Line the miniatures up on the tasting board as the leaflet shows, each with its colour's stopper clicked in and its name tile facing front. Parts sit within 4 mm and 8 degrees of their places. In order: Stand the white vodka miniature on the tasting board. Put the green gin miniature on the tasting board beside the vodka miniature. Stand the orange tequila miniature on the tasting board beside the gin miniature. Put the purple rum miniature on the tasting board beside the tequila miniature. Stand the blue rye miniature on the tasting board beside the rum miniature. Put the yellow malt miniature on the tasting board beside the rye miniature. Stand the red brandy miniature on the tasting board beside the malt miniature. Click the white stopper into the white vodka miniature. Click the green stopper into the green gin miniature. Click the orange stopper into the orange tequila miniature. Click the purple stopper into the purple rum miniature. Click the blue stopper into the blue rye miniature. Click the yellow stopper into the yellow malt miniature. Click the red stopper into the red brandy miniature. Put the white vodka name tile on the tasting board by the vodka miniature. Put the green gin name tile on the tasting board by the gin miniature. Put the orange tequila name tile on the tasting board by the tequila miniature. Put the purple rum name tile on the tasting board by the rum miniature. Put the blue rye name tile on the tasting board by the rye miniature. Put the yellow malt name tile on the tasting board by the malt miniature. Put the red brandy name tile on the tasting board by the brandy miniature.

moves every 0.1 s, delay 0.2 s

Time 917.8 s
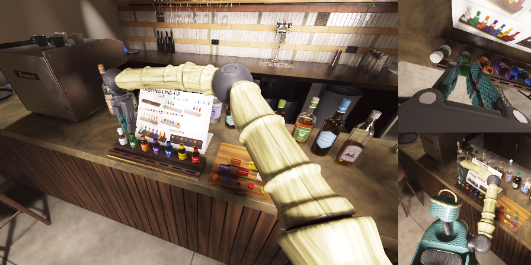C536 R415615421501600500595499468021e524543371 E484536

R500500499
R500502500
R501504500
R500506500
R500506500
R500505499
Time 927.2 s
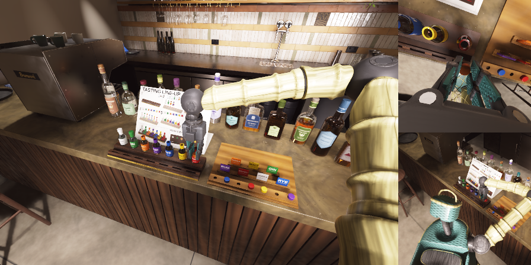C536 R490619384502600499595498468021e604534359 E484536

R450491526
R451491526
R451491526
R451491526
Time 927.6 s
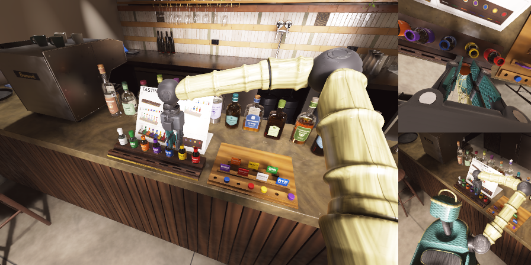C536 R467615397502600499595498468021e582532367 E484536

R451491526
R451491525
R452492525
R457493523
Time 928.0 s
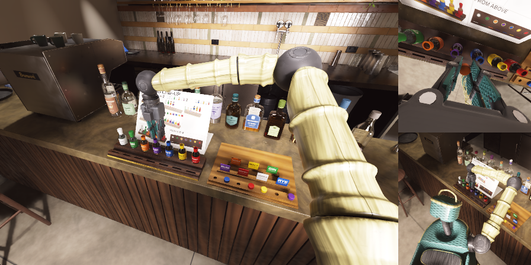C536 R448612406502600498595498468021e560533370 E484536

R463496520
R475506513
R487515508
R496516504
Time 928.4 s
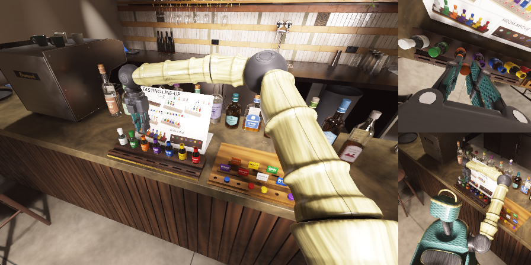C536 R432610414502600499595498468021e543536372 E484536

R499510501
R500504499
hold
R500500500
